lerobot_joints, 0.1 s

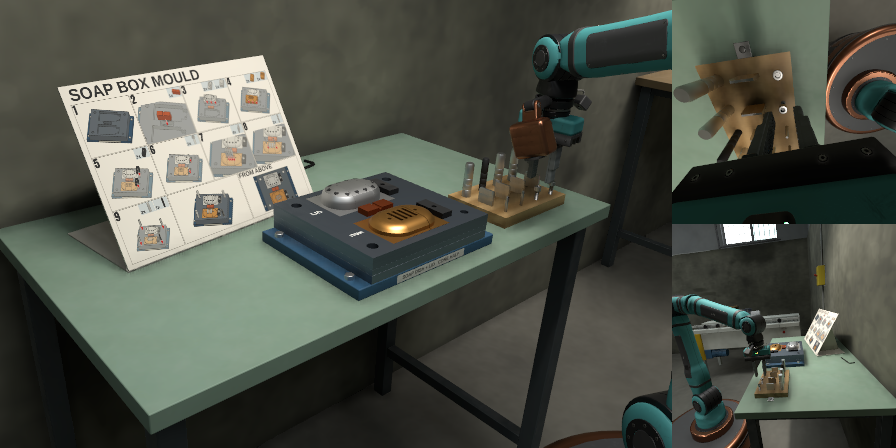R joints 29 -13 119 0 73 -119, 460 -219 895, 0 0 -100, -100 0 0, 27. Camera -72 929 1332, 62 -66 -42, -72 -69 3
{"j1.pos": 28.8, "j2.pos": -12.6, "j3.pos": 118.9, "j4.pos": 0.0, "j5.pos": 73.4, "j6.pos": -118.7, "grip.pos": 25}

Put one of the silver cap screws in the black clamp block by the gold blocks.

{"j1.pos": 28.7, "j2.pos": -12.4, "j3.pos": 119.4, "j4.pos": 0.0, "j5.pos": 72.8, "j6.pos": -118.7, "grip.pos": 25}
